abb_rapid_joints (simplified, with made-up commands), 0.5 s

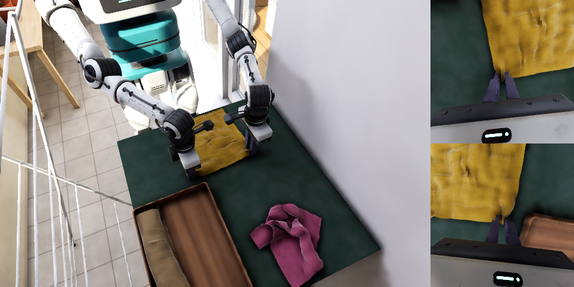R joints 64 -12 -43 31 33 -91 -60, 586 -13 13, 0 0 -100, 100 4 0, 15. L joints 51 12 -30 59 31 -102 -69, 583 213 14, 0 0 -100, -100 -5 0, 15. Torso joints 378. Base. Camera 1019 -73 784, -54 19 -82, 38 93 -3
T_ROB_R: MoveAbsJ [64.3,-12.4,-42.7,31.0,33.0,-90.8,-60.3], v10, fine, tool0;
T_ROB_R: g_MoveTo 15.4;
T_ROB_L: MoveAbsJ [51.2,12.4,-29.8,59.5,31.2,-102.2,-68.6], v10, fine, tool0;
T_ROB_L: g_MoveTo 15.2;
Set_torso [378.0];
Set_base [0.0,0.0,0.0];

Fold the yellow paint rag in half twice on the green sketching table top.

T_ROB_R: MoveAbsJ [62.9,-11.4,-42.9,34.0,32.7,-91.7,-59.1], v30, fine, tool0;
T_ROB_R: g_MoveTo 11.3;
T_ROB_L: MoveAbsJ [50.7,12.7,-29.8,59.9,31.4,-102.5,-68.5], v10, fine, tool0;
T_ROB_L: g_MoveTo 12.2;
Set_base [-0.2,0.0,0.0];
